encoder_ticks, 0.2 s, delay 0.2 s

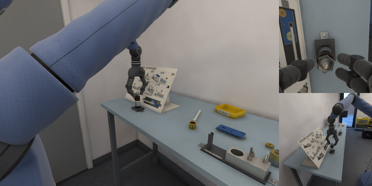R joints 126 5 -114 92 -68 35 9, 740 132 119, -1 0 -100, -98 22 0, 39, tips 0 -31 177, 15 30 178, -15 30 178. Torso joints 532. Base. Camera 141 -574 389, 63 72 -28, 74 -67 -3
3478,2103,749,3097,1272,2444,2148,39,0,-31,177,15,30,178,-15,30,178,532,0,0,2048

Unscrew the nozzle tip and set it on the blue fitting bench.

3435,2119,811,3088,1200,2403,2644,40,0,-32,177,15,30,178,-15,30,178,533,0,0,2048
